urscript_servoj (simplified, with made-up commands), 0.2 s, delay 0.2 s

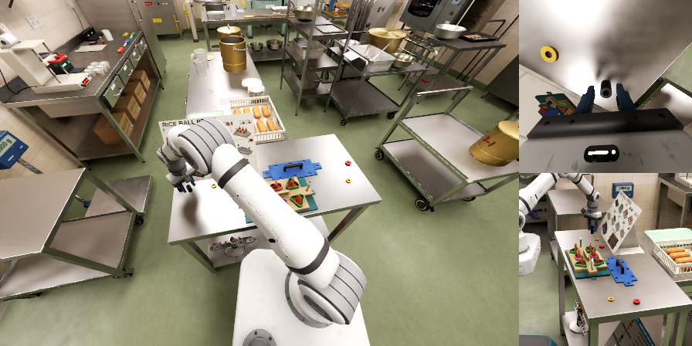R joints -52 56 76 0 48 1, 457 517 32, 0 -1 -100, -79 62 0, 40. Torso joints 560. Camera -1 154 735, 62 3 -78, 5 -100 0
servoj([-0.9161, 0.9718, 1.3307, -0.0041, 0.8428, 0.0131])
rq_move(163)
set_torso([0.560])

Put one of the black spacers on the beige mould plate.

servoj([-0.9174, 0.9791, 1.3330, -0.0042, 0.8317, 0.0143])
